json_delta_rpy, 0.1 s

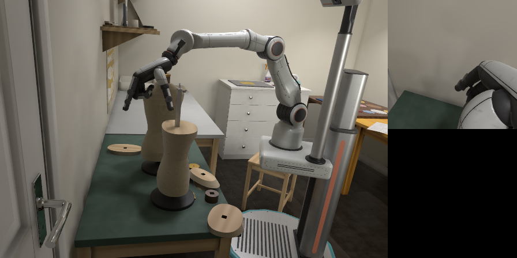R 634 503 341, -17 37 -91, 94 32 -5, 96, tips 22 -14 176, 21 147 177, 9 62 105, -14 57 92, -30 55 84. Base. Camera 281 1464 608, 17 -93 -32, -98 -21 8

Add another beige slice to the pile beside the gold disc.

{"arm": {"position": {"x": 22.8, "y": -7.1, "z": -0.4}, "rotation": {"roll": -0.1, "pitch": 0.3, "yaw": -0.5}}}
